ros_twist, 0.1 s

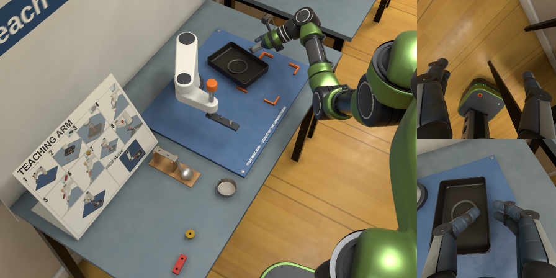R 495 -747 886, 60 -30 -74, -44 -90 1, 23, tips 0 -21 145, 12 20 147, -12 20 147. L 550 403 729, 14 -3 -99, 51 -85 10, 126, tips 0 75 145, 12 -74 147, -12 -74 147. Base. Camera 248 507 2092, 18 -54 -82, -94 -33 1

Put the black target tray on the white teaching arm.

right_twist: {linear: {x: 0.027, y: -0.012, z: -0.113}, angular: {x: 0.00, y: 0.00, z: 0.00}}
right_gripper: {position: 0.023}
right_thumb: {thumb_x: 0.000, thumb_y: 0.000, thumb_z: 0.000}
right_index: {index_x: 0.000, index_y: 0.000, index_z: 0.000}
right_middle: {middle_x: 0.000, middle_y: 0.000, middle_z: 0.000}
left_twist: {linear: {x: 0.000, y: 0.000, z: 0.000}, angular: {x: 0.00, y: 0.00, z: 0.00}}
left_gripper: {position: 0.126}
left_thumb: {thumb_x: 0.000, thumb_y: 0.000, thumb_z: 0.000}
left_index: {index_x: 0.000, index_y: 0.000, index_z: 0.000}
left_middle: {middle_x: 0.000, middle_y: 0.000, middle_z: 0.000}
cmd_vel: {linear: {x: 0.000, y: 0.000}, angular: {z: 0.00}}
